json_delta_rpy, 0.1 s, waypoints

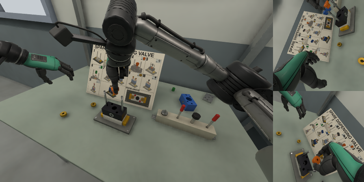R 496 -36 180, -5 -1 -100, 100 2 -5, 11, tips 16 29 124, 16 66 125, 6 45 63, -10 42 56, -22 41 51. L 671 209 136, 39 1 -92, -21 97 -8, 70, tips 15 -5 125, 21 -89 126, 4 -89 125, -12 -90 122, -28 -91 109. Base. Head -16 22. Camera 205 -24 377, 77 -25 -59, -26 -96 7

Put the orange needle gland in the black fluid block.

{"right": {"position": {"x": -3.2, "y": 11.2, "z": -66.0}, "rotation": {"roll": 0.3, "pitch": 0.0, "yaw": 0.1}, "grip": 0.00, "thumb": {"thumb_x": 1.8, "thumb_y": 18.6, "thumb_z": -6.1}, "index": {"index_x": 2.3, "index_y": -20.5, "index_z": -6.8}, "ring": {"ring_x": -0.9, "ring_y": -0.2, "ring_z": -0.2}, "little": {"little_x": 0.3, "little_y": 0.0, "little_z": -0.1}}, "left": {"position": {"x": -0.3, "y": -0.6, "z": 0.5}, "rotation": {"roll": 0.1, "pitch": -0.1, "yaw": 0.2}, "thumb": {"thumb_x": 0.1, "thumb_y": 0.2, "thumb_z": 0.0}, "index": {"index_x": 0.0, "index_y": -0.1, "index_z": 0.0}, "middle": {"middle_x": 0.0, "middle_y": 0.8, "middle_z": 0.0}, "ring": {"ring_x": 0.0, "ring_y": -0.1, "ring_z": 0.0}, "little": {"little_x": 0.0, "little_y": -0.6, "little_z": 0.6}}, "base": {"forward": 0.0, "left": 0.2, "turn_left": 0.0}, "head": {"pan": 0.8, "tilt": 0.7}}
